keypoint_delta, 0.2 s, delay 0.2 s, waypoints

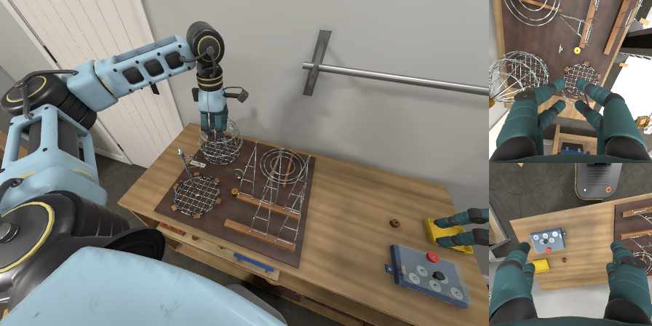R 403 314 75, 0 100 0, -87 0 50, 112, tips 19 -66 131, 19 66 131, -19 66 131, -19 -66 131. L -83 347 419, -1 100 -2, -13 -2 -99, 14, tips 19 15 131, 19 -15 131, -19 -15 131, -19 15 131. Base. Head 30 50. Camera 662, 0 77 64, 100 0 0

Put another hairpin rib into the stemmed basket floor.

R500500500499500500499499500 L597520511490499495506501501t500500499i500500500m500500500r500500500 B500500500 E499500
